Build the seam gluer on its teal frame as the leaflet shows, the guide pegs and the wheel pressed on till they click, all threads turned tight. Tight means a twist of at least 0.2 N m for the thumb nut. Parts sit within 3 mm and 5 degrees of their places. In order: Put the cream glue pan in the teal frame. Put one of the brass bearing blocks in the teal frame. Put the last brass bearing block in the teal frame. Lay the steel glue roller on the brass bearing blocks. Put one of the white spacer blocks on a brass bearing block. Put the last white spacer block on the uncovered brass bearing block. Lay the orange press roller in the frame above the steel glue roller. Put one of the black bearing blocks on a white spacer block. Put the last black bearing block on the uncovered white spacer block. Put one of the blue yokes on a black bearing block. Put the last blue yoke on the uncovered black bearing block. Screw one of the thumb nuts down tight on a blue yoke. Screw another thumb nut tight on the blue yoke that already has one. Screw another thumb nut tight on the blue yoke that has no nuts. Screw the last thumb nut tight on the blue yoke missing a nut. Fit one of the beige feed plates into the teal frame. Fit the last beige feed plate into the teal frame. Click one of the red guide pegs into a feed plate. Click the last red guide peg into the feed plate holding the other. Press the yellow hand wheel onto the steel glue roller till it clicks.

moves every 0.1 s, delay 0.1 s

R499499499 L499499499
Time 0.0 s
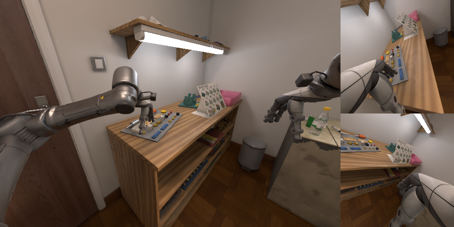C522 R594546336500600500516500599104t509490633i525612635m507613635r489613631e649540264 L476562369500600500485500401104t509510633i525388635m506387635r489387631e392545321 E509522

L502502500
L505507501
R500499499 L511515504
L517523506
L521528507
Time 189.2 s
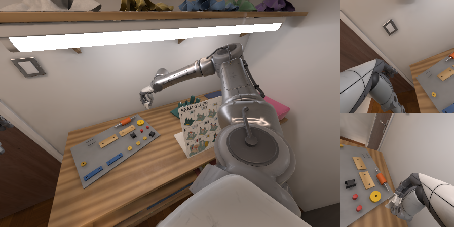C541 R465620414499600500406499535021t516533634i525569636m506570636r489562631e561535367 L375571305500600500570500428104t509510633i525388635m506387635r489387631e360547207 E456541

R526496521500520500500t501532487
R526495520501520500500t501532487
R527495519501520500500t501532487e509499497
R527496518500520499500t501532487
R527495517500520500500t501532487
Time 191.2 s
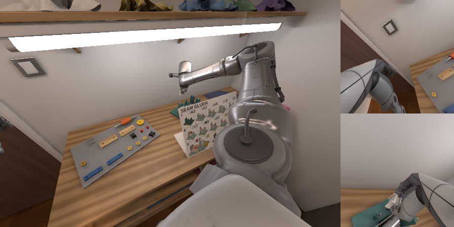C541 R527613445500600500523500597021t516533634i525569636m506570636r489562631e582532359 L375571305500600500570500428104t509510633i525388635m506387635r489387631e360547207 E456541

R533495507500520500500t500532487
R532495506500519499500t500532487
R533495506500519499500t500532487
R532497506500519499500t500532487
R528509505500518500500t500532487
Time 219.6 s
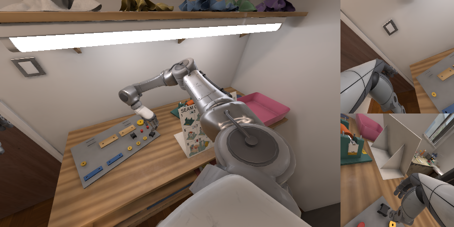C541 R472636376500600500590500456040t514523634i525579635m506579635r489578632e521550369 L375571305500600500570500428104t509510633i525388635m506387635r489387631e360548207 E456541

R496519490500499501500t500506500i500496500
R497514492t500499500i500501500m501500500
R499508494t500501500i500499500m501500500
Rr500500501
Ri500499500m500499500
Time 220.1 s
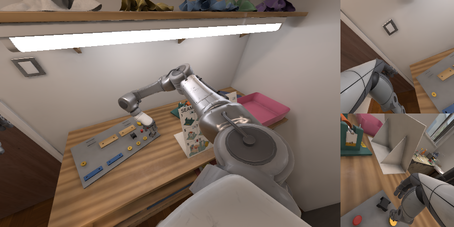C541 R471644372500600500590500456038t514523634i525578635m507578635r489578631e519554369 L376571305500600500570500428104t509510633i525388635m506387635r489387631e360548207 E456541

hold
hold
R503504505501500499500
R506510510
R507516510
R505519508500499500500
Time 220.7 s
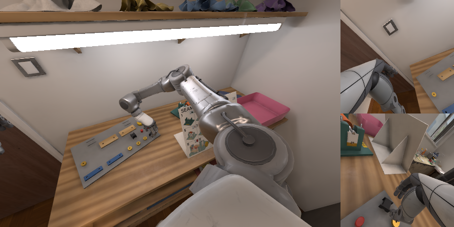C541 R472647375501600500590500456037t514524634i525577635m507577635r489578632e519557368 L375571305500600500570500428104t509510633i525388635m506387635r489387631e360548207 E456541

R503518503
R501514500
R501507499
hold
hold
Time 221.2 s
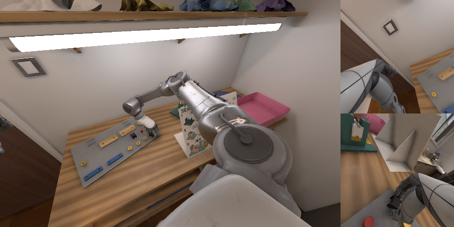C541 R473654377501600500590499457037t514524634i525577635m507577635r489578632e517561368 L376571305500600500570500428104t509510633i525388635m506387635r489387631e360548207 E456541

Ri500499500m500498500r500497500
Rt501504500i500496500m500495500r500494500
Rt501507500i500492500m500492500r500491500
Rt502510500i500490500m500490500
Rt501509501i500491500m500495500r500494500
Rt500499500i500500499m499500500r500495500
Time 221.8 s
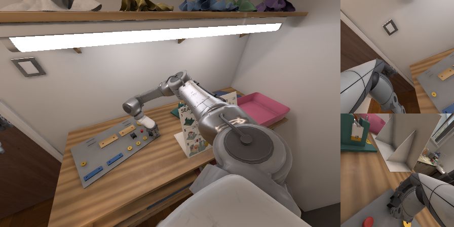C541 R473654377501600500590500457024t515529634i525569636m507569636r489569632e518561368 L375571305500600500570500428104t509510633i525388635m506387635r489387631e360548207 E456541

Rt501513496i499495498m499497498
Rt503526490i498488495m499492496
Rt504534486i498482494m500490496
Rt503531487i498481493m500489495
Rt503531487i498479493m500487495r500499500
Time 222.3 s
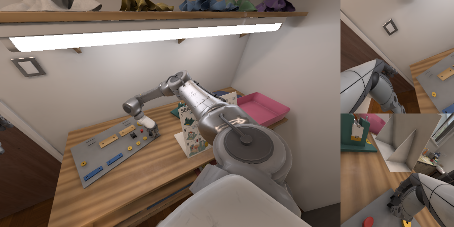C541 R473654377501600500590500457021t516533633i524570635m506570635r489565632e518561368 L375571305500600500570500428104t509510633i525388635m506387635r489387631e360548207 E456541

Rt503531488
Rt503531488
Rt503531487
Rt503531487
R500498499t503531487
R500491499t503531487
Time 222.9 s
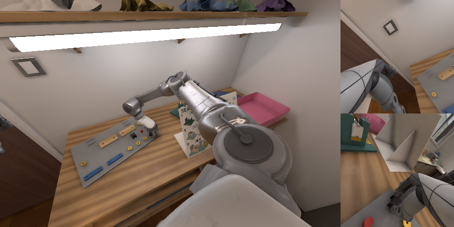C541 R473654377501600500590500457021t516533633i525569635m507570635r489564632e517561368 L375571305500600500570500428104t509510633i525388635m506387635r489387631e360548207 E456541

R501481499t503531487
R503466501500499500500t503531487
R506455504500497500500t503531487
R512450509500493500500t503531487
R519452515500489500500t503531487
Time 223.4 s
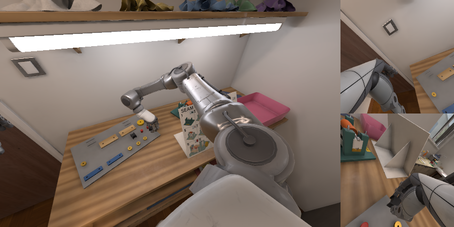C541 R475636379500600500592500462021t516533633i525569635m507570636r489564632e523549370 L376571305500600500570500428104t509510633i525388635m506387635r489387631e360548207 E456541

R525461521500485500500t503531487
R529473524500482499500t502531487
R531483526500480499500t502531487e519481500
R532488527500480499500t502531487e521482499
R531490526500480500500t502531487
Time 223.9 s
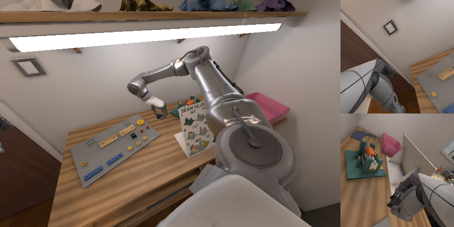C541 R490623392500600500600500493021t516533633i525569635m507570636r489564632e536536370 L375571305500600500570500428104t509510633i525388635m506387635r489387631e360548207 E456541

R531491526500480500500t502531488
R531490526501481500500t502531488
R531490526501481500500t502531487
R531491526501480500500t502531487
R531491525500480499500t502531487
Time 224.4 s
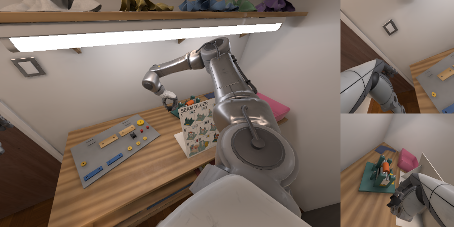C541 R506619406500600500596500529021t516533633i525569635m507570636r489564632e552530368 L375571305500600500570500428104t509510633i525388635m506387635r489387631e360548207 E456541

R531490525500481499500t502531488
R531490526501481500500t502531488
R531490526501480501500t502531487
R530493524501481500500t502531487
R527505522501483500500t502531488
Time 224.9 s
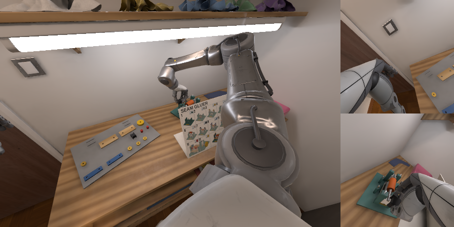C541 R521615420500600500580500560021t516533633i525569635m507570636r489564632e568526363 L375571305500600500570500428104t509510633i525388635m506387635r489387631e360548207 E456541

R522518518501486500500t502531488
R513523510500492501500t502531488
R504521503t502531488e495506503
R500512499501500500500t502531487
Rt502531487
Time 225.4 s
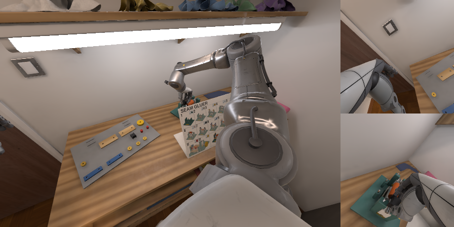C541 R528624425500600499571501570021t516532634i525569635m507570635r489564632e571529363 L375571305500600500570500428104t509510633i525388635m506387635r489387631e360548207 E456541

Rt502531487
Rt502531487
Rt506530488r500507499
hold
Rr500508500
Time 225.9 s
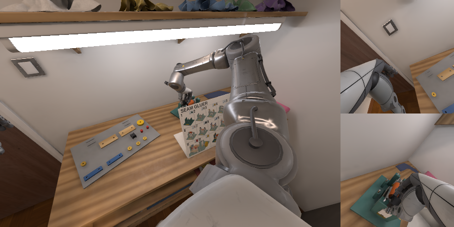C541 R528624426500600500571500570021t516532634i525569635m507570635r489569631e570529363 L375571305500600500570500428104t509510633i525388635m506387635r489387631e360548207 E456541

Rr500505500
hold
hold
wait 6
R499498498
hold
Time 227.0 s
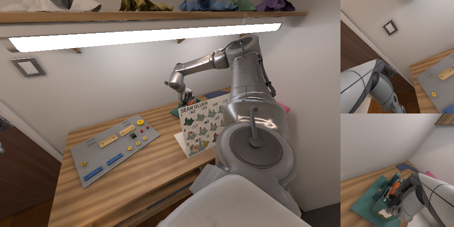C541 R528624426500600500571500570021t516533633i525569635m507570636r489574631e570529363 L375571305500600500570500428104t509510633i525388635m506387635r489387631e360548207 E456541

hold
hold
R500500497501500500500
R499501496502500499500
R499502496502500499500
R499503497
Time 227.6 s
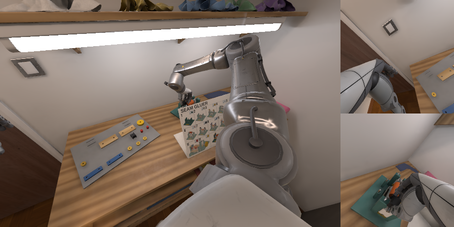C541 R527625425501600502571498570021t516533633i525569635m507570636r489574631e570529363 L375571305500600500570500428104t509510633i525388635m506387635r489387631e360548207 E456541

R500504498
R501504499
R500503498
hold
hold
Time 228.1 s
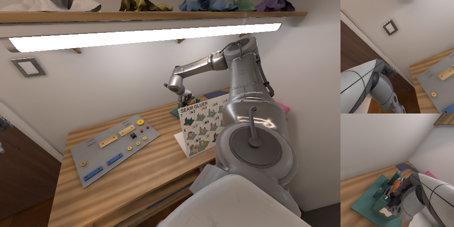C541 R527627425501600502571498570021t516533633i525569635m507570636r489574631e569530364 L375571305500600500570500428104t509510633i525388635m506387635r489387631e360548207 E456541

hold
R500502498
R500506498
R500509499
R499509499
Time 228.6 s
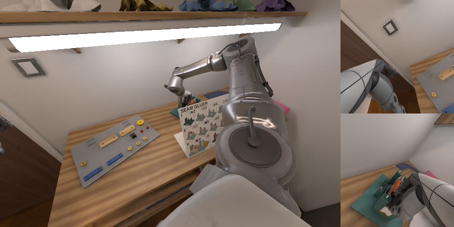C541 R527630425501600502571498570021t516533633i525569635m507570636r489574631e568531364 L375571305500600500570500428104t509510633i525388635m506387635r489387631e360548207 E456541

R500505498
R500500498
hold
hold
Rt503516495i499489497m500493498
Rt500501500i500499500m500499500
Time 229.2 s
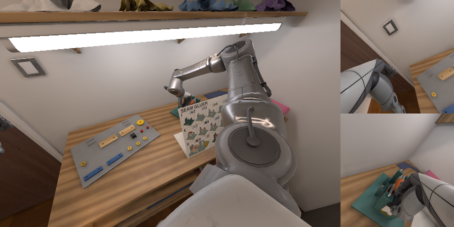C541 R527631425501600502571498570021t516533633i525570636m507570636r489574631e568532365 L375571305500600500570500428104t509510633i525388635m506387635r489387631e360548207 E456541

Rt500499500i500501500m500501500r500501500
hold
Rt500500499i500501500m500501500r500502500
Rt500499500m500501500r500502500
Rt499495500i500504500m500505500r500505500
Ri499504499m500506499
Rt499497500m499505499r500502500
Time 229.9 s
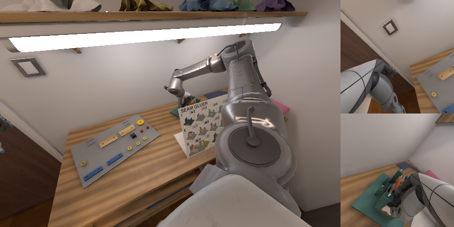C541 R527631425501600502571498570030t515528634i525574636m507574635r489578631e568532365 L375571305500600500570500428104t509510633i525388635m506387635r489387631e360548207 E456541

Ri500501500m499502500r500499500
Ri500499500m500499500r500498500
Rr500498500
Rm500498500r500498500
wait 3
Re502509501
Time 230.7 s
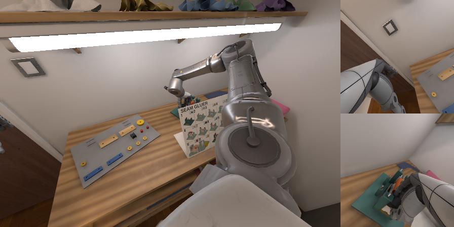C541 R527631425501600502571498570033t515526634i524575635m506575635r489576631e568532365 L375571305500600500570500428104t509510633i525388635m506387635r489387631e360548207 E456541

Re507514500
Re508517500
Re507517500
Re505514500
hold
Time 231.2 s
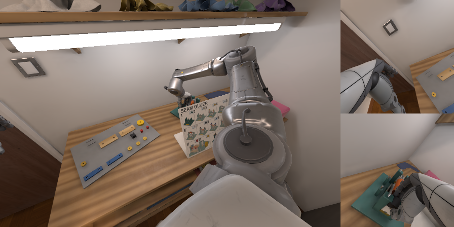C541 R527631425501600502571498570033t515526634i524575635m506575635r489576631e572538364 L375571305500600500570500428104t509510633i525388635m506387635r489387631e360548207 E456541

hold
hold
hold
R500491499t500498500i500502500m500502500r500502500
R499481498
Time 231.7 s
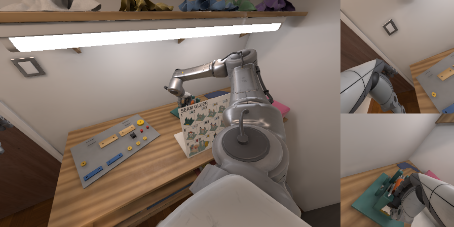C541 R527631425501600502571498570033t515526634i524575635m506575635r489576631e573539364 L375571305500600500570500429104t509510633i525388635m506387635r489387631e360548207 E456541

R494468495
R487461490
R475467481
R464480474
R456495470
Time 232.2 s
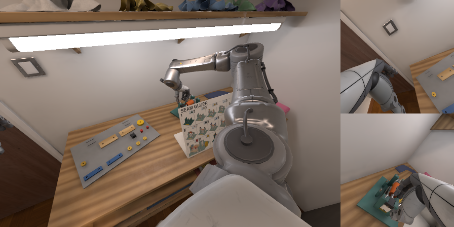C541 R520616420501600503571498570037t514524634i525577635m506577635r489578631e574534363 L375571305500600500570500428104t509510633i525388635m506387635r489387631e360548207 E456541

R453504469499500500500
R453509468
R454509468
R455508468
R455508468499501501500
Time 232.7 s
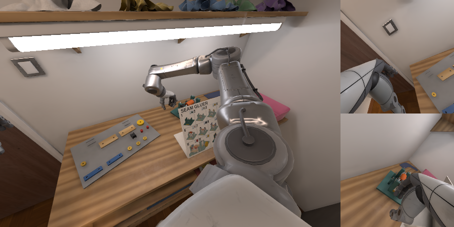C541 R496619404501600502571498570037t514524634i525577635m506577635r489578631e559537368 L375571305500600500570500428104t509510633i525388635m506387635r489387631e360548207 E456541

R455509468
R455509468
R454508468
R454508469
R455509468499500500500e449510496
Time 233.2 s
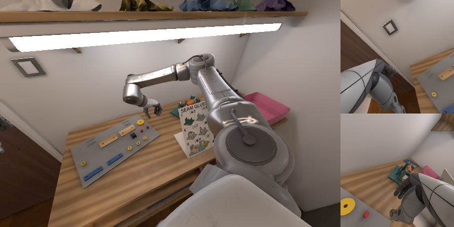C541 R470624386500600501572499569037t514524634i525577635m506577635r489578631e532546371 L375571305500600500570500428104t509510633i525388635m506387635r489387631e360548207 E456541

R456510468e446504493
R456512469e446506490
R458516471
R467526477
R478533484
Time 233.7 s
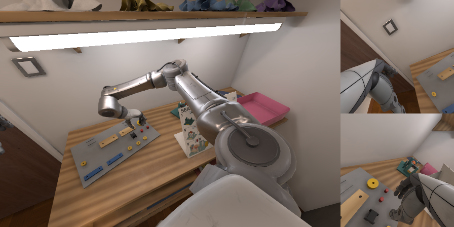C541 R448633372501600500572499569037t514524634i525577635m506577635r489578631e508551366 L376571305500600500570500429104t509510633i525388635m506387635r489387631e361548207 E456541

R490532491
R497522496
R500511499
R501503499500500501500
hold
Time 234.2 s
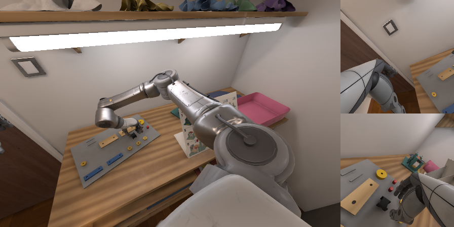C541 R445644369500600500572500569037t514524634i525577635m506577635r489578631e503558363 L376571305500600500570500428104t509510633i525388635m506387635r489387631e361548207 E456541

hold
R501499500
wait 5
R502500500
hold
hold
hold
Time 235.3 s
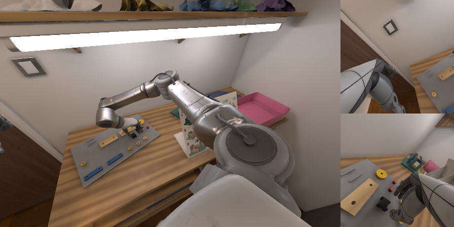C541 R445644370500600500572500569037t514524634i525577635m506577635r489578631e504558364 L376571305500600500570500428104t509510633i525388635m506387635r489387631e361548207 E456541

R496504504
R493510509500501500500
R492516510
R494519507
R497518503
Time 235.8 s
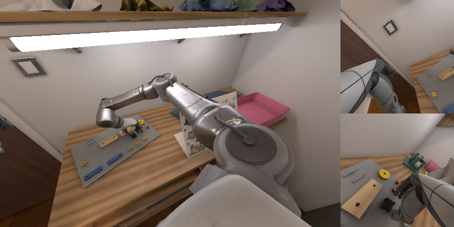C541 R443648373500600500573500568037t514524634i525577635m506577635r489578631e501560362 L376571305500600500570500428104t509510633i525388635m506387635r489387631e361548207 E456541

R500514501
R502507499
hold
R501499500
hold
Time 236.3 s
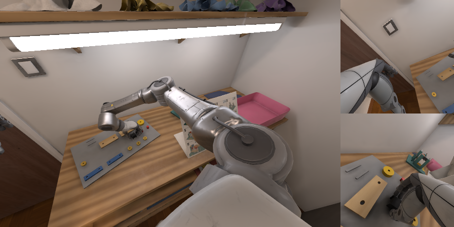C541 R442654374500600500573500568037t514524634i525577635m506577635r489578631e499564361 L376571305500600500570500428104t509510633i525388635m506387635r489387631e361548207 E456541

Ri500499500m500499500r500499500
Rt501504500i500496500m500495500r500496500
Rt501507500i500492500m500492500r500492500
Rt502510500i500490500m500490500r500490500
Rt501509501m500496500r500490500
Rt500499500i500500499m500501500r500496500
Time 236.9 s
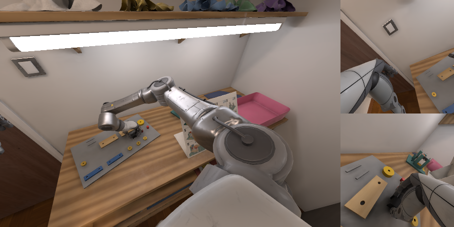C541 R442654374500600500573500568024t515529634i525569636m507569636r489569631e499564361 L376571305500600500570500428104t509510633i525388635m506387635r489387631e361548207 E456541

Rt501512496i499494497m500497498r500498500
Rt502525491i498487495m500493497
Rt503533487i498482494m500490496
Rt503531488
Rt503531488i498480494m499488496r500498500
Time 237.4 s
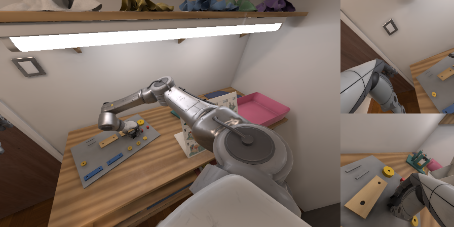C541 R442654374500600500573500568021t516532633i524570635m507570635r489566631e499564361 L376571305500600500570500428104t509510633i525388635m506387635r489387631e361548207 E456541

Rt503531488i498480493
Rt503531488
Rt503531487
Rt503531487
R501498499t503531487
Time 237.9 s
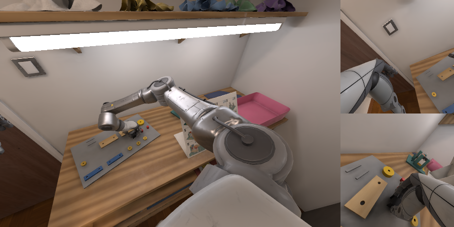C541 R442654374500600500573500568021t516532633i525569635m507570635r489564631e499564361 L376571305500600500570500428104t509510633i525388635m506387635r489387631e361548207 E456541

R501491499t503531488
R501482500t503531488
R503468501t503531488
R507457503t503531487
R515452509t503531488
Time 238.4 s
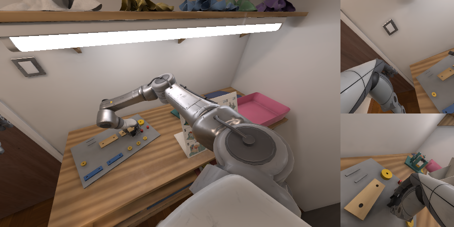C541 R443645374500600500573500569021t516532634i525569635m507570636r489564631e503557363 L376571305500600500570500428104t509510633i525388635m506387635r489387631e361548207 E456541

R524454515t503531488
R533462522t503531488m499487495
R539471526t503531488
R543481529t503531488
R545486530t503531487
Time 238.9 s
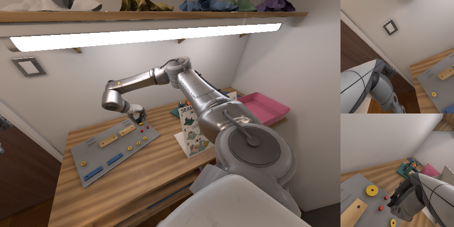C541 R455626383500600500573500569021t516532634i525569635m506570636r489564631e517545368 L376571305500600500570500428104t509510633i525388635m506387635r489387631e361548207 E456541

R546490530t503531487m500488495
R546491530t503531488
R545491530t503531488
R546490531500499499500t503531488
R546490531t503531488
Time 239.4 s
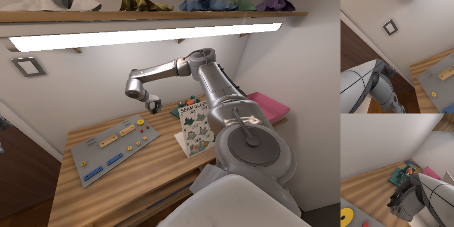C541 R481620401500600500573500569021t516532634i525569635m507570636r489564631e544538370 L375571305500600500570500428104t509510633i525388635m506387635r489387631e360548207 E456541

R545490530t503531488
R545490530t503531488
R546490530t503531488
R545490530t503531488
R545490529t503531488
